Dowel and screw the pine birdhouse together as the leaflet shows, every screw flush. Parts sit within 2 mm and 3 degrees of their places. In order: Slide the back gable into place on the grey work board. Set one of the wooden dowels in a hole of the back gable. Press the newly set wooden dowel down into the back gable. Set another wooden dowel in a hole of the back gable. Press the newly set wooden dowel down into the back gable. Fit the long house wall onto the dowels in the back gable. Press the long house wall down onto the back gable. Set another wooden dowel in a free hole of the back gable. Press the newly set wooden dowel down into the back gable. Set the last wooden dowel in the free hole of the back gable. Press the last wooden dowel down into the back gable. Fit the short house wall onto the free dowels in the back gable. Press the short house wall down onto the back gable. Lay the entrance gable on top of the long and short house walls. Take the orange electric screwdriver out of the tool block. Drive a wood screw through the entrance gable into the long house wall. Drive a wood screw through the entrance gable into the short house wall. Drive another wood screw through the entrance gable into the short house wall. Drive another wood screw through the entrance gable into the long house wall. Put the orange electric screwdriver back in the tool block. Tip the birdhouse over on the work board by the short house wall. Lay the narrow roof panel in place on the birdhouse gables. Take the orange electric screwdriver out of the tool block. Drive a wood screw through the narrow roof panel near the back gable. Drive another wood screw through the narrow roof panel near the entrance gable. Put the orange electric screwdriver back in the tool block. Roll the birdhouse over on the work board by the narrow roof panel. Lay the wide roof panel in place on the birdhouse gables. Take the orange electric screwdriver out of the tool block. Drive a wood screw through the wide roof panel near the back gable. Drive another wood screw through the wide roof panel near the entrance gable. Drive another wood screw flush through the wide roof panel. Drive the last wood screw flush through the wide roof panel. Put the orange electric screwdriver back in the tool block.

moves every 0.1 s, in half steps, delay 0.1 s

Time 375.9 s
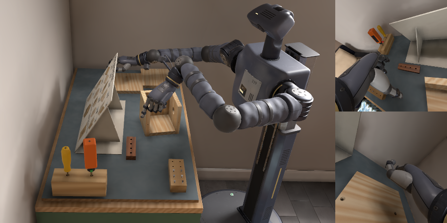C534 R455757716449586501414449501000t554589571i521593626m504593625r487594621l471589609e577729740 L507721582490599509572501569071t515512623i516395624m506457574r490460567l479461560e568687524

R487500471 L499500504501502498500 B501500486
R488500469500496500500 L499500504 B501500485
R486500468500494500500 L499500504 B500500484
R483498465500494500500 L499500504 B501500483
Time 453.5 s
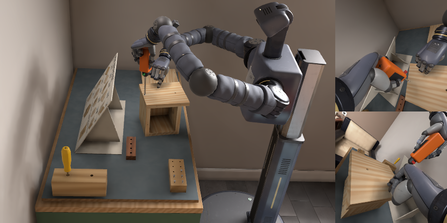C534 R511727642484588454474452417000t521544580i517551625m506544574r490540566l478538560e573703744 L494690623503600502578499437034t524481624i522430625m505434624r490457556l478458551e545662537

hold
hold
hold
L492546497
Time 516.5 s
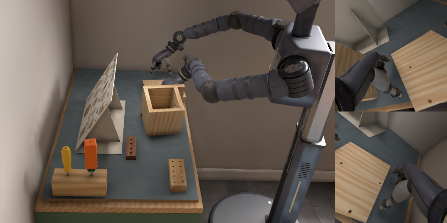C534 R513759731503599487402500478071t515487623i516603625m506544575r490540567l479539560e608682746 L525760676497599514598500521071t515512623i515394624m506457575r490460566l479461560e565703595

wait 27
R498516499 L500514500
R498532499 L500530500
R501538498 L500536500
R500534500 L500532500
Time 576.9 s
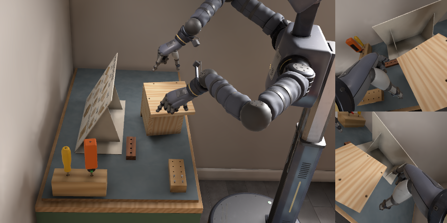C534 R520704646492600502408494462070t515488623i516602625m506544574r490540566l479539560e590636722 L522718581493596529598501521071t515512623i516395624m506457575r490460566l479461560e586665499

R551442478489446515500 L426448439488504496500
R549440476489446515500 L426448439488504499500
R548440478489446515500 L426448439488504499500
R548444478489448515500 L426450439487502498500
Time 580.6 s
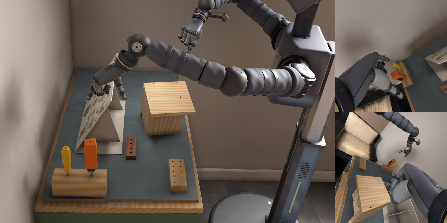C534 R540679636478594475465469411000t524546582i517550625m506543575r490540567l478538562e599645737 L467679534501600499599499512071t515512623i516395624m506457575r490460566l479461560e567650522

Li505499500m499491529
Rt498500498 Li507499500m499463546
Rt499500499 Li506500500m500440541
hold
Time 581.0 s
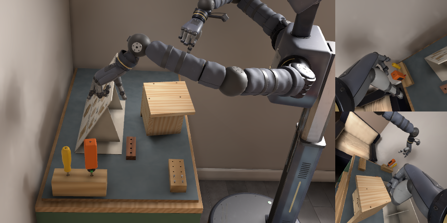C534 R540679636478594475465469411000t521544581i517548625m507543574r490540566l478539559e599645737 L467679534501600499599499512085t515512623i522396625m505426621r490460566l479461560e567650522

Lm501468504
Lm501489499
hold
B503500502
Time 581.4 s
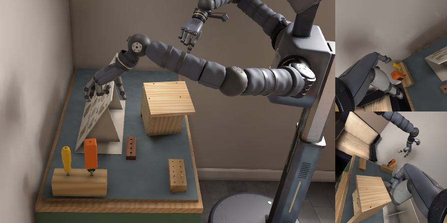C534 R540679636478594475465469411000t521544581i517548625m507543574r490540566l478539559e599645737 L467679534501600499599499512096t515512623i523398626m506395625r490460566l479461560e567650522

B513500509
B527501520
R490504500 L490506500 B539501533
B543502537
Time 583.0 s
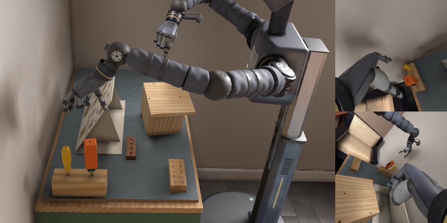C534 R515679626482595473475469408000t521544581i517548625m507543574r490540566l478539559e565645732 L453681516502600499598498522096t515512623i523399626m506394625r490460566l479461560e555650515

R510498500 L510496500 B500500500
R497512500e500510500 L497514500e500510500
R490528500e500526500 L490532500e499524502
R493540500e500538500 L493542500e499538502
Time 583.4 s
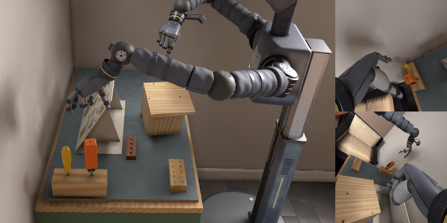C534 R517680626481594473476469408000t521544581i517548625m507543574r490540566l478539559e565646732 L455681517501600499598499522096t515512623i523399626m506394625r490460566l479461560e555651515

R502548501e500546500 L502546501e501546498
R507552500e499548502 L507548500e501550496
R504544501e500544500 L506544499e501544498
R498542499e500542500 L500544500e500542500
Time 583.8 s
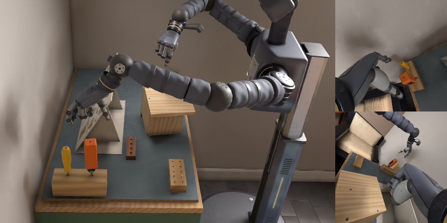C534 R517692626481594473475469408000t521544581i517548625m507543574r490540566l478539559e565658733 L455693516502600499598499522096t515512623i523399626m506394625r490460566l479461560e556663514

R497544500e500544500 L497544500e499544502
R500544500e500544500 L497544500e499544502
R502538501e500540500 L500538500e499540502
R503526500e501534498 L503528500e498534503
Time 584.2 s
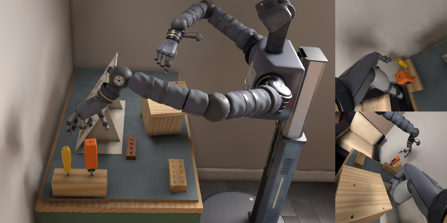C534 R517701626481594473475469408000t521544581i517548625m507543574r490540566l478539559e565665733 L454702517502600499598499522096t515512623i523399626m506394625r490460566l479461560e555670515

R501512498e501520498 Le498520503
R500502500
hold
L502502501
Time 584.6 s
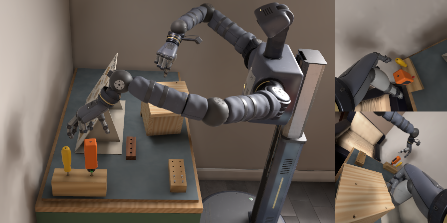C534 R517703626481594473476469408000t521544581i517548625m507543574r490540566l478539559e565670732 L455704516502600499598499522096t515512623i523399626m506394625r490460566l479461560e555675515

hold
R500504500 Lt500498501i501500500m500503501
R499520502 L498506499t500490501i501508499m500512500
R495540504 L498512499t500489501i500509499m500512500
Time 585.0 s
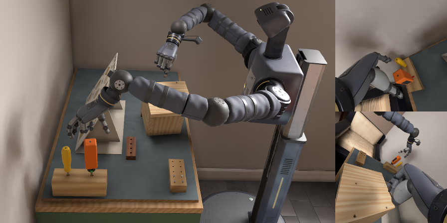C534 R517704626481594473476469408000t521544581i517548625m507543574r490540566l478539559e565670733 L455705516502600499598499522096t515511623i523400626m506396625r490460566l479461560e555675515

R494552505 L498514499t500487501i500508499m500511500
R494556505500502500500 L498514499m500505500
R496550502 L500510500t500495499i500504500m500505500
R497538500e497510500 L501504498t500498498m500504500
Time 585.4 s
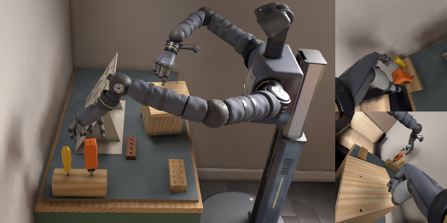C534 R515716627481594473475469408000t521544581i517548625m507543574r490540566l478539559e564675733 L454708516502600499598499522073t515497626i524409625m506408625r490460566l479461560e555677514

R499522502e498504499 Lt500501500i500505500m500504500
Re500500500 Lt499500500i500501500m500501500
Lt500499500
R500500500
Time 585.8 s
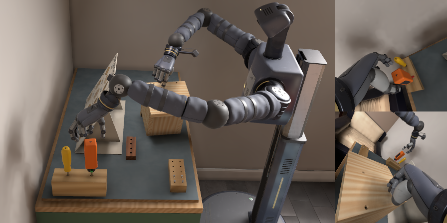C534 R515720627481594473475469408000t521544581i517548625m507543574r490540566l478539559e564676733 L454708516502600499598499522069t515497625i524413625m506412625r490460566l479461560e555677514

Li500499500
R500506500
R500510503
R500510503
R500508503
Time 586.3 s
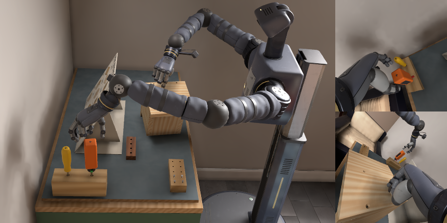C534 R515721627481594473475469408000t521544581i517548625m507543574r490540566l478539559e564677734 L454708516502600499598499522068t515495625i524412625m506412625r490460566l479461560e555677514

R500506503
R501508506
R500512507
R499512509
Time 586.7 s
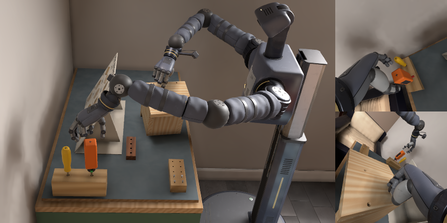C534 R515722628480594473475468409000t521544581i517550625m507543574r490540566l478539559e564678734 L455708516501600499598499522068t515495625i524412625m506412625r490460566l479461560e555677514

R499514509
R497514508i501496499
R497514508
R496514509i501494498
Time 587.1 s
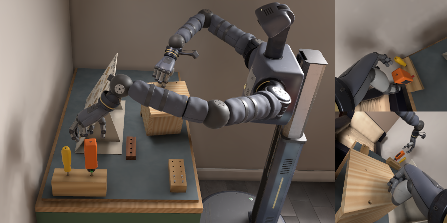C534 R516722628480594472475468409000t521544581i517552626m507543574r490540566l478539559e565678735 L455708516501600499598499522068t515495625i524412625m506412625r490460566l479461560e555677514

R497516508i501493498
hold
hold
R496518505502500497500i501491497
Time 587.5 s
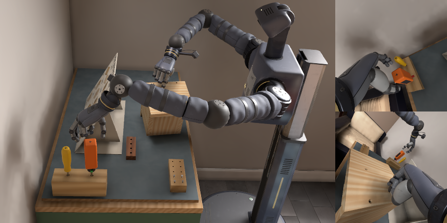C534 R516722629480594472475468409000t521544581i517553626m507543574r490540566l478539559e565679735 L455708516501600499598499522068t515495625i524412625m506412625r490460566l479461560e555677514

Ri501490497
Ri501489496
hold
Ri502488496
Ri502487495 L498502503
Ri502486495 L499516502
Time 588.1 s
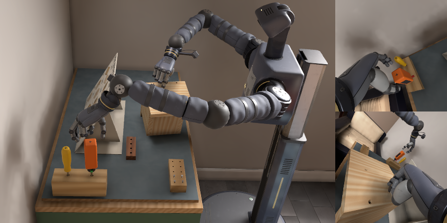C534 R516722629481594472475467409000t521544581i516552626m507543574r490540566l478539559e565679735 L455708516501600499598499522068t515495625i524412625m506412625r490460566l479461560e555677514

L498532499502500501500
L498548499
Ri503485495 L496558502502500501500
L496560502
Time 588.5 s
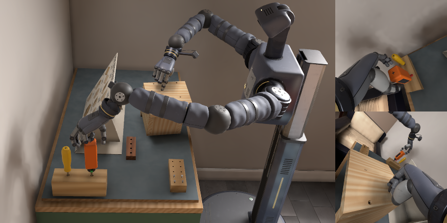C534 R515722628481594472475467409000t521544581i517551625m507543574r490540566l478539559e565679735 L455717515501600500598499522068t515495625i524412625m506412625r490460566l479461560e557682511

Ri503485494 L498558503
L499552504
Ri499484493 L500544503e505514494
R504518505 L499526502e501504498
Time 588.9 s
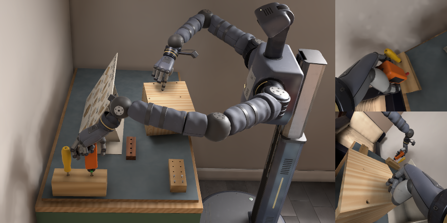C534 R515721629480594472475467409000t521544581i522549625m507543574r490540566l478539559e565679735 L455728515500600500598499522068t515495625i524412625m506412625r490460566l479461560e558686510

hold
hold
Ri500486494 L498500503
Lt500498500i500503500m500503500
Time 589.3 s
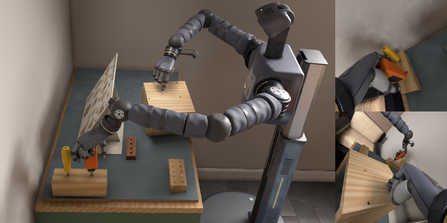C534 R515721628481594472475467409000t521544581i520548625m507543574r490540566l478539559e565679735 L455730515500600500598500522068t515495625i524412625m506412625r490460566l479461560e558686509

Ri501486494 Lt500496500i500505500m500505500
Lt500496500i500506500m500505500
Lt500496500i500505500m500505500
Lt500496500i500505500m500505500
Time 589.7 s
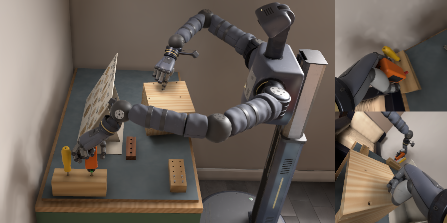C534 R516721628481594472475468409000t521544580i518545624m507543574r490540566l478539559e565679735 L455730515500600500598500522059t515491625i524418625m506417625r490460566l479461560e558686509

Lt500496500i500505500m500505500
Lt500496500i500505500m500505500
Ri502489495 Lt500496500i500505500m500505500
Lt500496500i500505500m500505500
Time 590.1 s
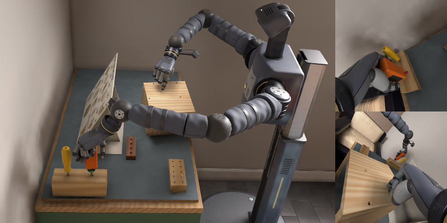C534 R516721628481594472475468409000t521544580i518545624m507543574r490540566l478539559e565679735 L455730515500600500598500522049t515487625i524423625m506422625r490460566l479461560e558686509

Ri502490496 Lt500496500i500505500m500505500
Lt500496500i500505500m500505500
R499518509 Lt500495500i500505500m500505500
Lt499500500i500499500m500502500
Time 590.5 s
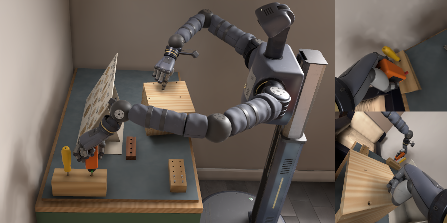C534 R516721628481594472475468409000t521544580i518545623m507543574r490540566l478539559e565679735 L455730515500600500598500522040t515483625i524428625m506428626r490460566l479461560e558686509

Ri502491496 Lt500490498i500504499m500504498r500500499l500500499
Lt502477494i499511497m500510496r500500497l500500497
Ri501492496 Lt503465489i498517495m500516493
Ri497492496 Lt503468490r500500497
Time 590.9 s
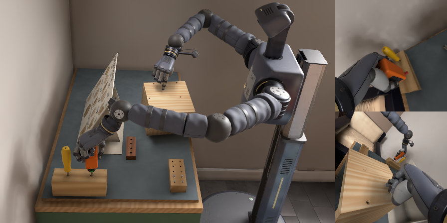C534 R515721629480594472475467409000t521544580i522545624m507543574r490540566l478539559e565679735 L455730515500600500598500522036t515480624i524429625m506428625r490460564l479461558e558686509

Ri497493497 Lt503467490i498518495m499518494r500500497l501499498
Lm499517494l501499498
R495518506i500495498 L495500504r500500497l501499498
R495518506i500494497 Lr500500497l500500498
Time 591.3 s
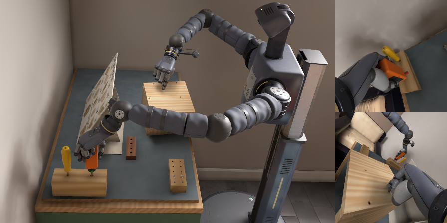C534 R516721629481594472475468409000t521544580i518544623m507543574r490540566l478539559e565679735 L455730515500600500598500522036t515480624i524429625m506429625r490460561l479460555e558686509

Ri500494497
Ri500495498 Lr500499497l500500498
hold
Ri499496498 L495500504
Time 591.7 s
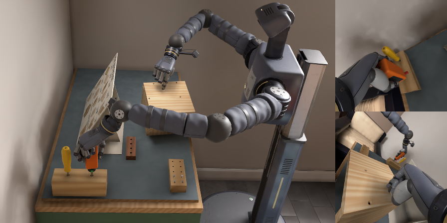C534 R516721628481594472475468409000t521544580i518544623m507543574r490540566l478539559e565679735 L455730515500600500598500522036t515480624i524429625m506429625r490459558l479460553e558686509

Ri499497498 Lr499499499l500499499
hold
L496500502
Lr500499499l500499499
Ri498498499 L496492502
L497470500
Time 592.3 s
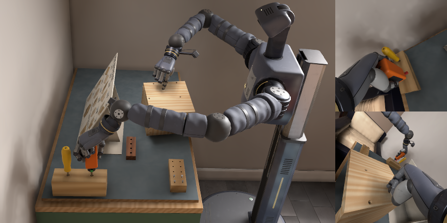C534 R516721629481594472475468409000t521543581i518544623m507543574r490540566l478539559e565679735 L455730516500600500598499522036t515480624i524429625m506429625r490458557l478458552e558686510

Ri498499499 L496448502
L498432503
Ri498500499 L505426504500502500500
L518428506500506500500
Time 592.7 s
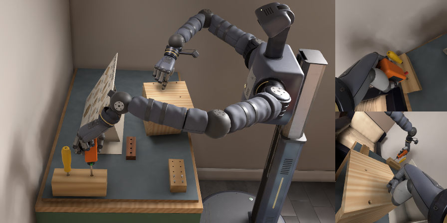C534 R516721629481594472475468409000t521543581i518544623m507543574r490540566l478539559e565679735 L455720516500600500598500522036t515480624i524429625m506429625r490458556l478458551e557683511

L541442508500516500500e534476470
Ri498500499 L575468515500528500500e565492441
R496518505i497500499 L602492519500536500500e583512427
Ri497501500 L611502521500540500500e589520431
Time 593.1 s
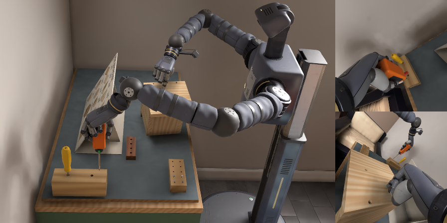C534 R516721629481594472475468409000t521543581i518545623m507543574r490540566l478539559e565679735 L468708518500600500600500506036t515480624i524429625m506429625r490458556l478458551e570680500

Ri497502500 L611504521501540498500
Ri496503500 L611506524501540498500
Ri496504500 L611506524501540498500
R495518504i496505500 L610506523500540497500
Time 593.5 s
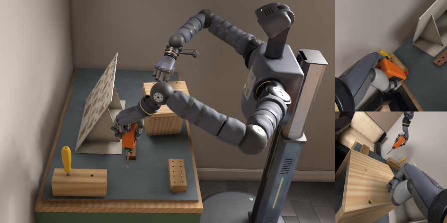C534 R516721629481594472475468409000t521543581i518545623m507543574r490540566l478539559e565679735 L490709522499600500598501480036t515480624i524429625m506429625r490458556l478458551e585684490

Ri495505501 L610504523500542497500
Ri495506501 L610504523501542498500
Ri495507501 L604510521501538498500
Ri494508501 L589518517502532497500
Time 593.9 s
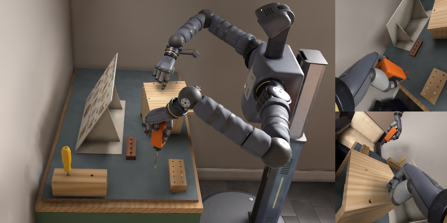C534 R516721629481594472475468409000t521544581i517546624m507543574r490540566l478539559e565679735 L515710526499600499587501451036t515480624i524429625m507429625r490458556l478458551e603690484

Ri494509501 L565526512502524497500
Ri493509501 L531538508500514497500
Ri493509501 L505538504
R494518501i493508501 L494522501
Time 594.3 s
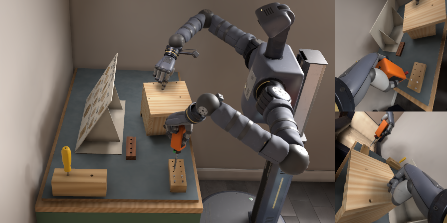C534 R516721629481594472475468409000t521544580i517549625m507543574r490540566l478539559e565679735 L530715529499600499577500436036t515480624i524429625m507429625r490458556l478458551e616693483

R496518502
Ri494506500
hold
R496518502i494504500 L499500502
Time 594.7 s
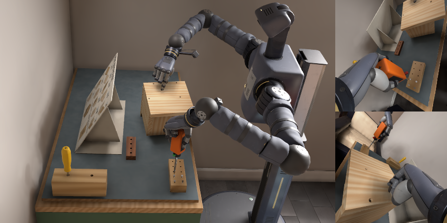C534 R516722629481594472475468409000t521544580i516553626m507543574r490540566l478539559e565679736 L530718529500600499577500436036t515480624i524429625m507429625r490458556l478458551e616694483

R497520500i495504500 L500506503
Ri495503500 L499510504
L498512503501500498500
Ri495502499 L499512502
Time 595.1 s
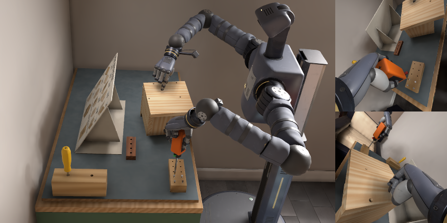C534 R516722629481594472475468409000t521544580i516553626m507543574r490540566l478539559e565679736 L530720530500600499577500436036t515480624i524429625m507429625r490458556l478458551e617694483

Ri496502499 L497512500
Ri496501499 L497510500
Ri496500499 L496512499t504466489r500499500
L496510499
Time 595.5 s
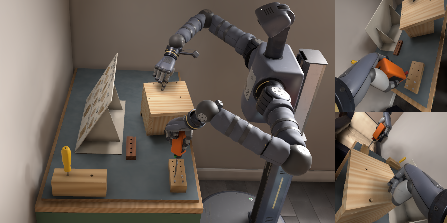C534 R516722629480594472475468409000t521544580i516552626m507543574r490540566l478539559e565679736 L531721530500600500577500436036t516480624i524429625m507429625r490458556l478458551e617694483

Ri497499499
hold
hold
R496520502
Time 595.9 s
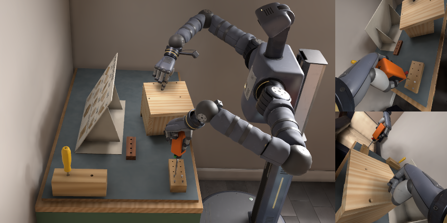C534 R516722629480594472475468409000t521544580i516551625m507543574r490540566l478539559e565679736 L530721530500600500577500436035t516480624i524429625m507429625r490457556l478458551e617694483

hold
Ri497499499 L497508500
hold
hold
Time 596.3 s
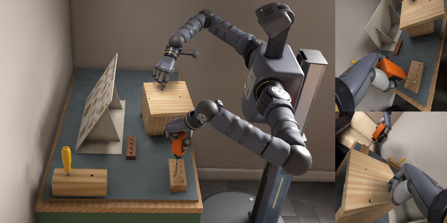C534 R516722629480594472475468409000t521544580i517551625m507543574r490540566l478539559e565679736 L531721530500600500577500436035t516480624i524429625m507429625r490457556l478458551e617694483

Ri497499499
hold
hold
hold
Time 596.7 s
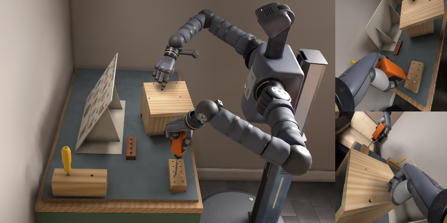C534 R515722629481594472475467409000t521544580i517551625m507543574r490540566l478539559e565679736 L531722530500600500577499436036t516480624i524429625m507429625r490457556l478458551e617694483

L494502501
Ri497500499 L496504502
L496506502
Ri497500499 L496508502
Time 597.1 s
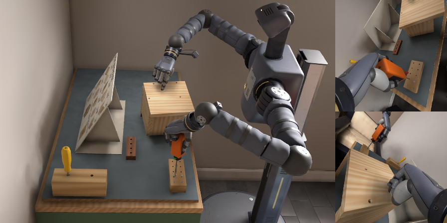C534 R515722629481594472475468409000t521544580i517550625m507543574r490540566l478539559e565679736 L530723530500600500577500436036t516480624i524429625m507429625r490457556l478458551e617694483

Ri497500499 L496510502
L497510500
hold
L497510500
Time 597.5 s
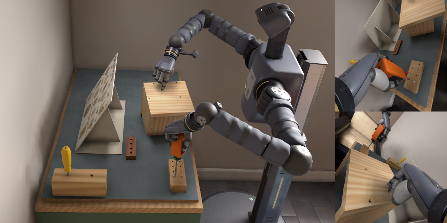C534 R516722629480594472475467409000t521544580i517551625m507543574r490540566l478539559e565679735 L530723530500600500577500436035t516480624i524429625m506429625r490457556l478458551e618694483

hold
hold
hold
L497494500
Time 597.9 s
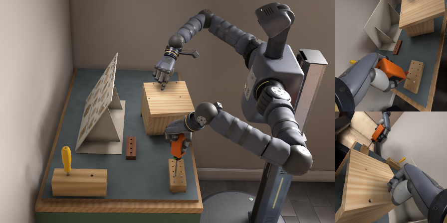C534 R516722629480594472475467409000t521544580i517551625m507543574r490540566l478539559e565679735 L530723530500600500577500436035t516480624i524429625m507429625r490457556l478458551e618694483

L497476500
L497456500
L499448504
L499452504
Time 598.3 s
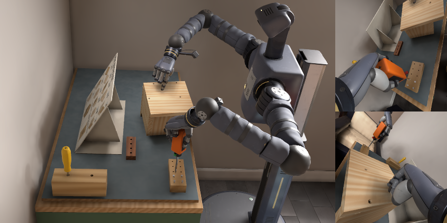C534 R515722629481594472475468409000t521544580i517550625m507543574r490540566l478539559e565679736 L531717530500600500577500436036t516480624i524429625m507429625r490457556l478458551e616693483

L497462500
R498518503 L497480500500500500500t502467489m499516495
Ri497501499
R498520503
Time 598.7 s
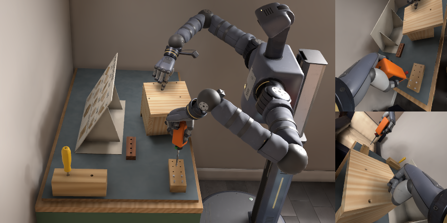C534 R515722629481594472475468409000t521544580i517550625m507543574r490540566l478539559e565679735 L531710530500600500577500436036t516480624i524429625m506429625r490457556l478458551e614693483

hold
L496500502
L493514500
L490530497501500498500
L487536498
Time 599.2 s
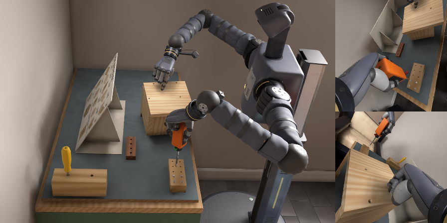C534 R515722629481594472475468409000t521544580i517550625m507543574r490540566l478539559e565679735 L530713530500600500577500436036t516480624i524429625m506429625r490457556l478458551e614693483

L487532498501500498500
L491520499
Ri497502500
hold
